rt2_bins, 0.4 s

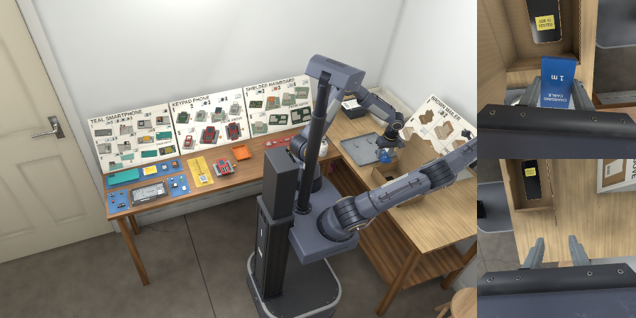R 613 -159 292, 0 22 -98, 100 0 0, 40. L 509 151 127, 0 0 -100, -98 18 0, 48. Base. Camera -626 -873 1423, 23 68 -70, 94 -33 -1

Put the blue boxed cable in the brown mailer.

0 128 128 128 128 128 128 163 138 63 116 128 127 161 167 128 128 128
